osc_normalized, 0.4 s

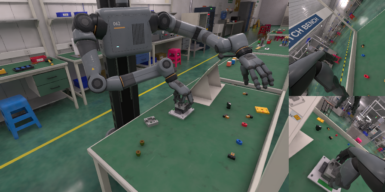R 405 154 735, 0 0 -100, 93 36 0, 55, tips 17 10 124, 27 81 125, 6 81 125, -14 42 57. L 607 369 872, 38 10 -92, -81 51 -28, 96, tips 17 13 122, 29 -106 123, 6 -107 125, -18 -107 121. Base. Camera 970 -330 1163, -81 38 -46, 45 89 -5

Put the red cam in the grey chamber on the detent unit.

[-0.005, -0.002, 0.044, 0.000, 0.000, 0.000, -0.28, 0.000, -0.011, 0.000, 0.001, 0.020, 0.000, 0.000, 0.020, 0.000, 0.000, -0.010, 0.046, 0.000, 0.000, 0.000, 0.000, 0.000, 0.000, -1.00, 0.000, 0.000, 0.000, 0.000, 0.000, 0.000, 0.000, 0.000, 0.000, 0.000, 0.000, 0.000, 0.000, 0.000, 0.000]
